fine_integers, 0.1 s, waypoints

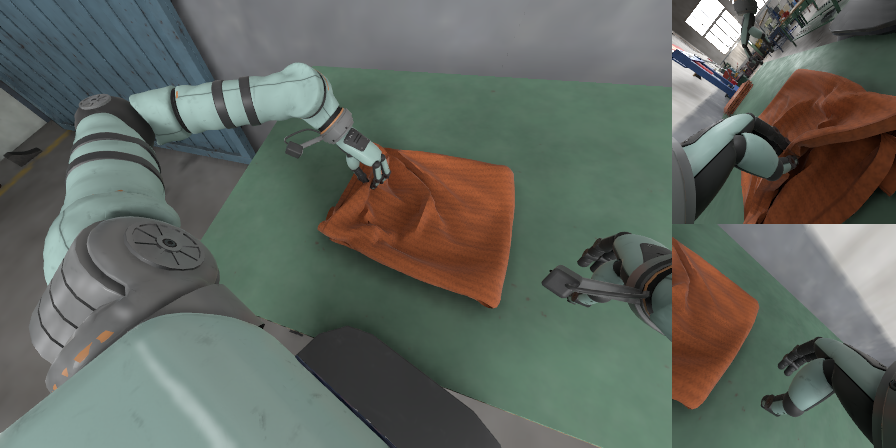R 399 -99 123, 0 0 -100, 100 -3 0, 40, tips 13 13 104, 18 66 105, 4 66 105. L 434 239 55, 2 -11 -99, -19 98 -11, 1, tips 14 -34 103, 18 -47 104, 4 -48 104. Base. Head 38 50. Camera 164 49 468, 32 39 -86, 60 -79 -14
39855,-9917,12296,22590,21821,34,4005,1294,1310,10422,1782,6563,10503,359,6587,10525,43450,23884,5494,-3006,31162,-1771,58,1412,-3399,10266,1811,-4658,10445,367,-4777,10383,0,0,0,6639,8730

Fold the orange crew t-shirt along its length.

39827,-9855,12339,22523,21954,38,4027,1307,1285,10422,1779,6581,10504,363,6592,10521,43331,24856,5350,-2985,31101,-2016,0,1381,-4167,9968,1743,-3939,10146,371,-4628,10313,0,-9,1,6607,8721
